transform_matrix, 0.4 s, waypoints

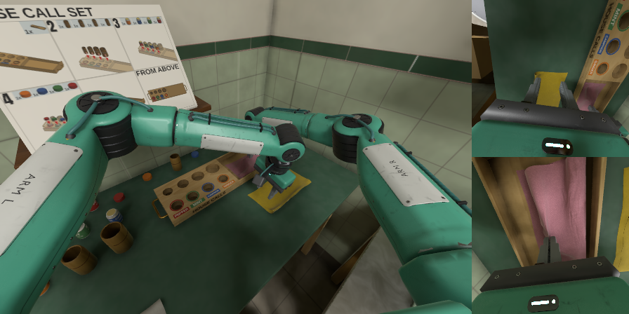R 794 -174 863, 8 5 -100, -85 -51 -9, 2. L 499 -160 960, 14 10 -98, 84 51 17, 40. Base. Head -8 40. Camera 141 -13 1415, 76 -11 -65, -14 -99 0
right matrix: 0.516 -0.853 0.077 0.794 -0.856 -0.514 0.049 -0.174 -0.002 -0.091 -0.996 0.863; gripper: 0.002
left matrix: -0.518 0.843 0.144 0.499 0.855 0.509 0.096 -0.160 0.008 0.173 -0.985 0.960; gripper: 0.040
base: 0.000 0.000 0.000
head: -0.139 0.698

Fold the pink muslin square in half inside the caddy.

right matrix: 0.516 -0.848 0.120 0.803 -0.856 -0.511 0.074 -0.169 -0.001 -0.141 -0.990 0.867; gripper: 0.000
left matrix: -0.518 0.843 0.143 0.499 0.855 0.509 0.096 -0.160 0.008 0.172 -0.985 0.959
